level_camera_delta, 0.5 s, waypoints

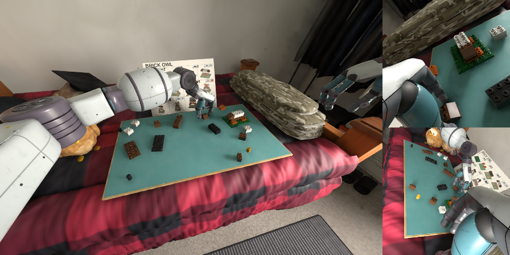R 513 238 373, 0 100 -1, -94 1 35, 45, tips 21 25 153, 34 91 155, 9 91 155. L 76 436 588, 0 100 1, -85 0 -52, 27, tips 21 -25 153, 22 -91 155, 9 -55 93. Camera 481, 0 68 74, 100 0 0

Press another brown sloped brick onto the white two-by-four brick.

R500500500500500500501t500500500i500500500m500501501 L500500500500500500489t500492500i501507500m500500500
